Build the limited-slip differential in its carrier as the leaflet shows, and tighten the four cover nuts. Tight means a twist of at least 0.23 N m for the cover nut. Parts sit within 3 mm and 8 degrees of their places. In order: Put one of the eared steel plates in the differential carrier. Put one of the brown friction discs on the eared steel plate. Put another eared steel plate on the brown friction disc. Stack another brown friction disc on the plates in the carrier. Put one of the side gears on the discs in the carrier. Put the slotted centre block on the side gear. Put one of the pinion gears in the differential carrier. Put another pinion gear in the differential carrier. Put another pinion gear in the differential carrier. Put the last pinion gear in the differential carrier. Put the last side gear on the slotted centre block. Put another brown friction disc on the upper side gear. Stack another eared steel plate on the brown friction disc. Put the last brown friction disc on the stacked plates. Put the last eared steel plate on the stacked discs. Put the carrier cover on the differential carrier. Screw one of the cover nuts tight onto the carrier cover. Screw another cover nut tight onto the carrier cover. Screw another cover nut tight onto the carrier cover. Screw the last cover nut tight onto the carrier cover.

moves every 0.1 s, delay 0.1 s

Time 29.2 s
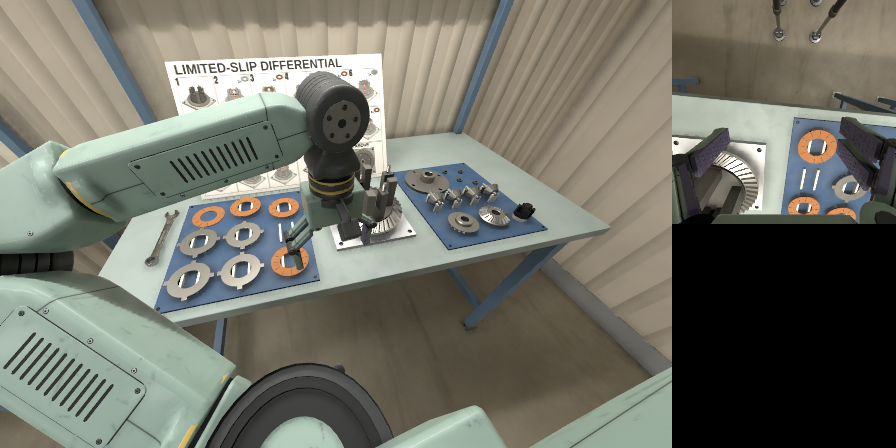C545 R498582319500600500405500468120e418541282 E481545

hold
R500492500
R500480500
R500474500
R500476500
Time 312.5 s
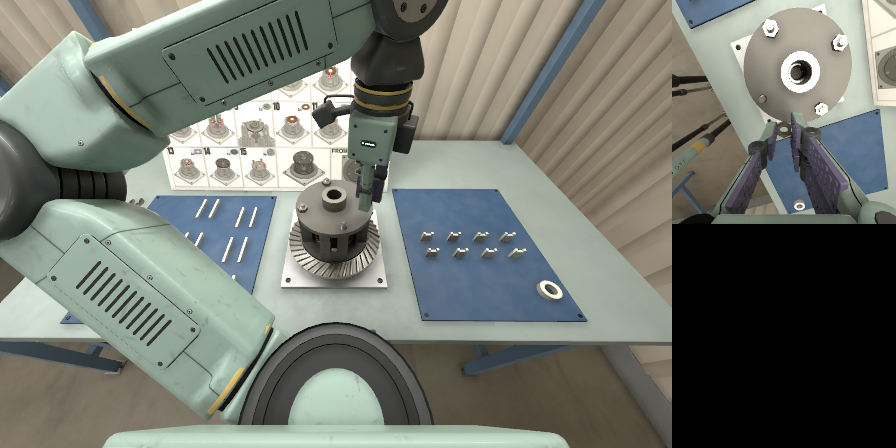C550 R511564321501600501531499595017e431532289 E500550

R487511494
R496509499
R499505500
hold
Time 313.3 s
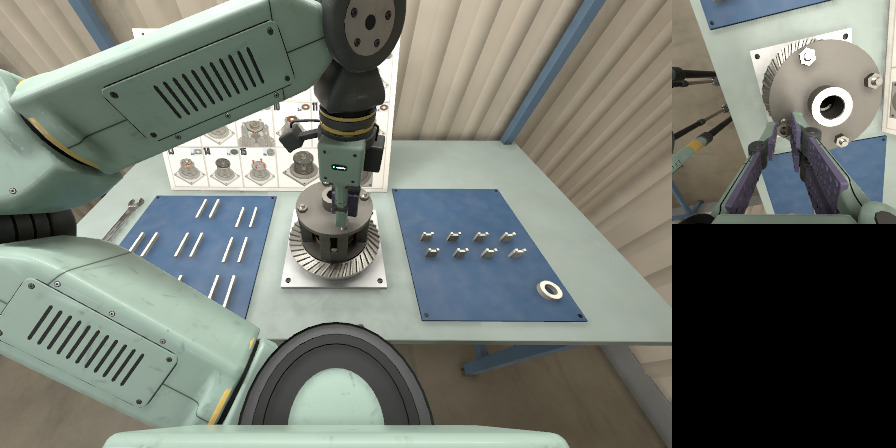C550 R503569317500600500520500598017e425534280 E500550

R500508500500487500500
R500508500500487500500
R500506500500490499500e499501497
R500503500500494499500e498507504
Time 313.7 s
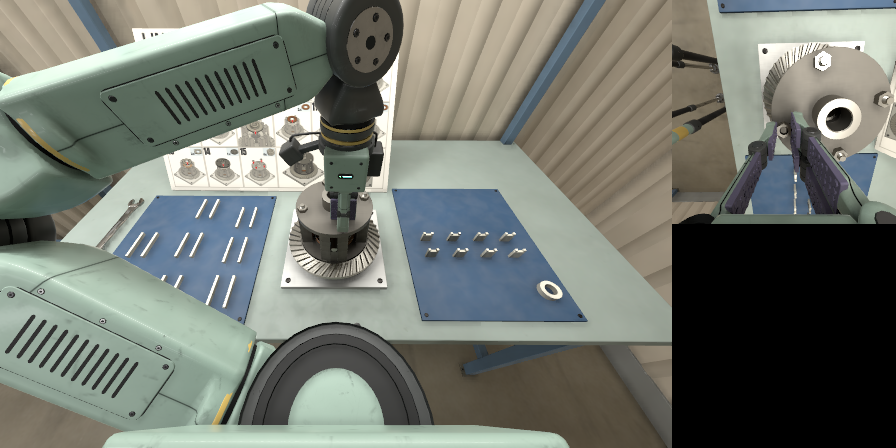C550 R503572317499600500502500600017e425532277 E500550

R500502500500497500500
R500501500
hold
hold
R500501500500523500500
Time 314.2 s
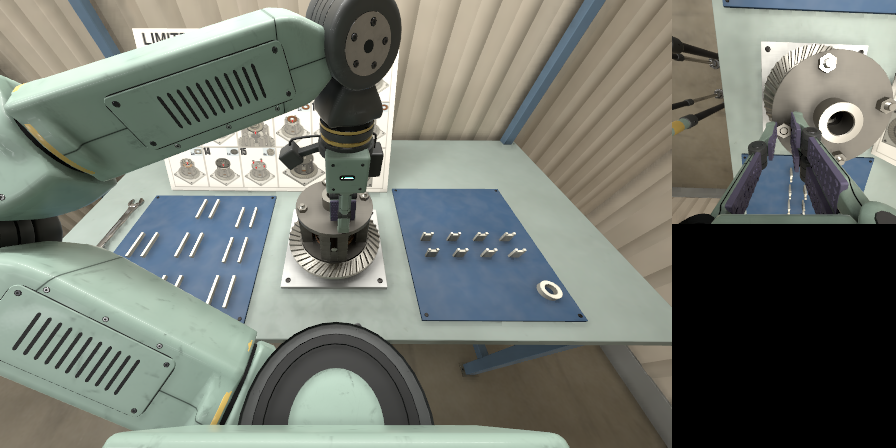C550 R503573317500600500498500600017e425533278 E500550

R500501500500547500500e495532530
R500501500500556500500e497527526
R500501500500557500500e499512511
R500501500500558500500e499502501
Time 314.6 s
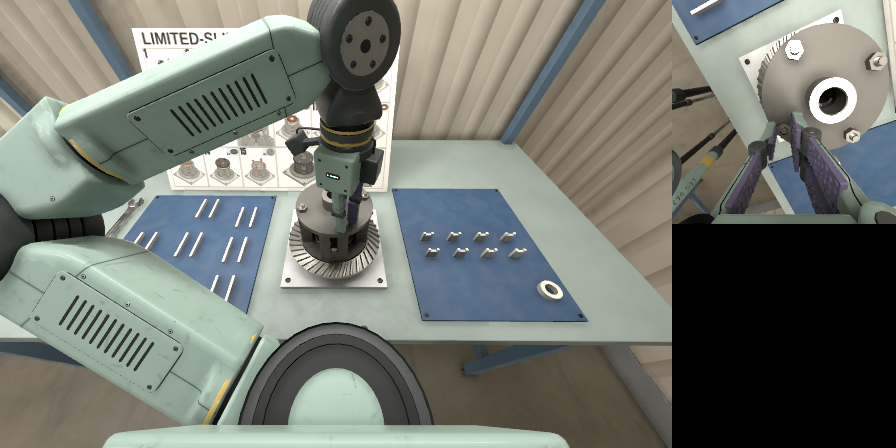C550 R503572317500600500539500592017e424541286 E500550

R500501500500558500500e500501500
R500501500500557500500e500502501
R499501500500557500500e499501499
R499501500500558500500e499500499
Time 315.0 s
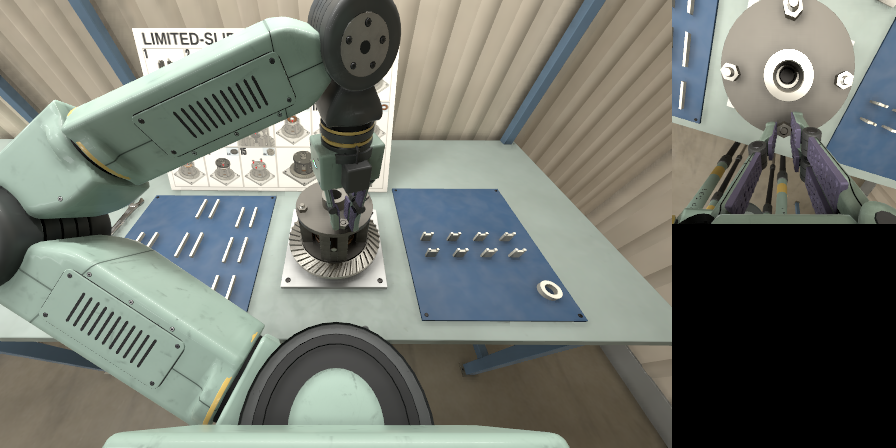C550 R503573318500600500598500522017e424542287 E500550

R499501500500557500500e500499498
R499501500500557500500e501500500
R499501500500557500500e501502502
R499501500500556500500e500501500
